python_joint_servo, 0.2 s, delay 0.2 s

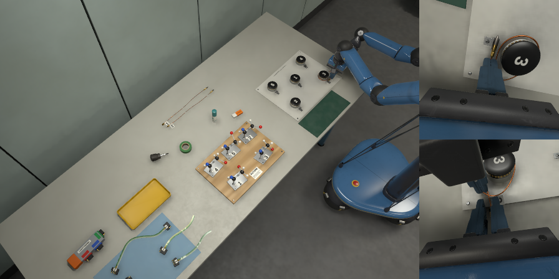R joints -2 22 65 47 -87 88, 562 -36 22, -1 73 -68, 100 2 0, 13. L joints -23 26 70 0 -97 -62, 551 12 21, 0 0 -100, 100 8 0, 0. Torso joints 710. Base. Camera 112 1359 1608, 35 -32 -88, -70 -71 -3
right.servo_j([-0.034, 0.383, 1.127, 0.819, -1.518, 1.535])
right.gripper.move(0.013)
left.servo_j([-0.408, 0.458, 1.227, -0.001, -1.688, -1.083])
left.gripper.move(0.000)
torso.move(0.710)
base.move(0.000, 0.000, 0.000)

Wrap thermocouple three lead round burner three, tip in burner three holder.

right.servo_j([-0.034, 0.384, 1.128, 0.819, -1.519, 1.536])
left.servo_j([-0.408, 0.459, 1.227, -0.001, -1.690, -1.083])
left.gripper.move(0.012)
